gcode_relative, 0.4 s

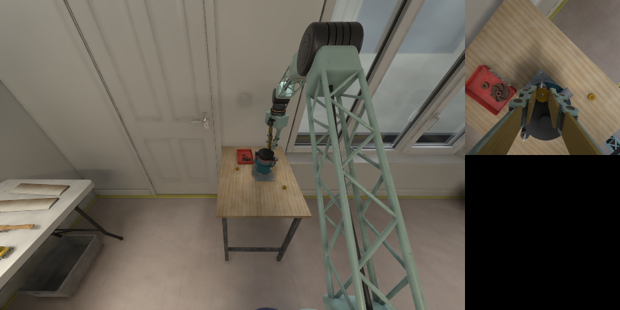R 964 -60 216, 0 0 -100, -83 -56 0, 27. Base. Camera 66 210 830, 79 0 -61, 0 -100 0

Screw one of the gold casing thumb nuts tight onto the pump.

G91 G1 X0.0 Y0.0 Z0.0 A0.0 B0.0 C-36.0 S14.1
